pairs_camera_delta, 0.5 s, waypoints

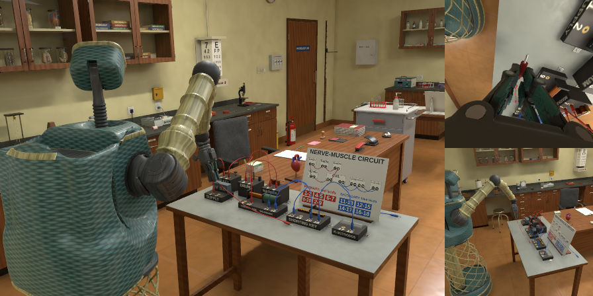R -44 152 2015, 30 96 1, 64 -20 74, 11. Base. Camera 817, -4 -97 -24

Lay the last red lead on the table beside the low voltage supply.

position x=-28 y=+98 z=+52 rotation rx=+0.4 ry=-0.1 rz=+0.0 grip=-10 | base forward=+0 left=+0 turn_left=+0.0
